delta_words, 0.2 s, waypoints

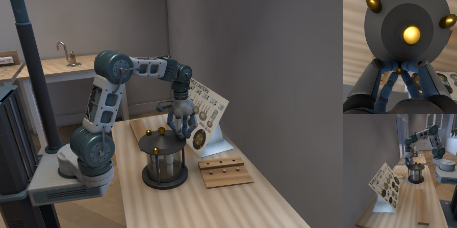R 16 589 1056, 0 100 0, 33 0 95, 19, tips 0 -19 157, 19 0 157, 0 19 157, -19 0 157. Base. Camera 785, -2 43 90, 100 5 0

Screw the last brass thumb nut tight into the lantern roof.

R right 0 cw 55 close 14t500509496i488500494m500487494r510500495 B500500500
